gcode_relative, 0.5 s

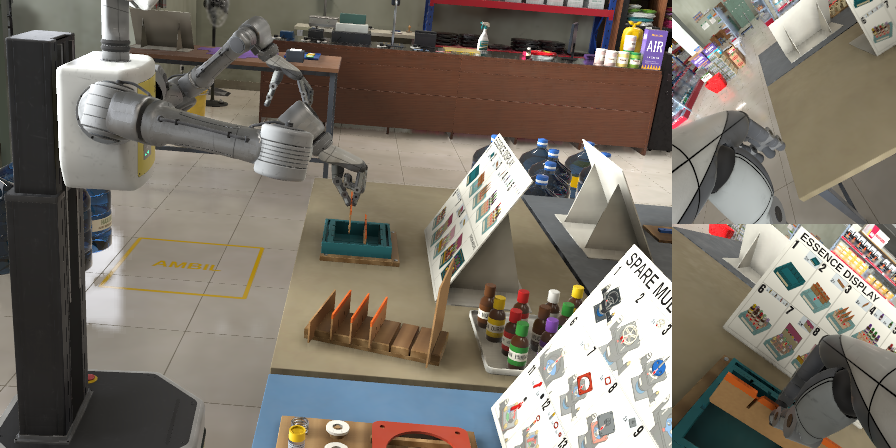R 620 -40 117, 14 -3 -99, 98 -10 14, 0, tips 18 44 133, 18 56 135, 7 49 67, -11 46 60. L 453 501 246, 0 0 -100, -100 0 0, 104, tips 9 10 133, 25 -112 135, 7 -113 135, -11 -113 131. Base. Camera 447 -1812 655, 7 94 -32, 100 -5 7

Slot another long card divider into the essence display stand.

T1 G91 G1 X-0.5 Y1.4 Z-5.4 A-0.1 B0.1 C0.2 S0.0
T2 G91 G1 X-0.1 Y-0.3 Z0.2
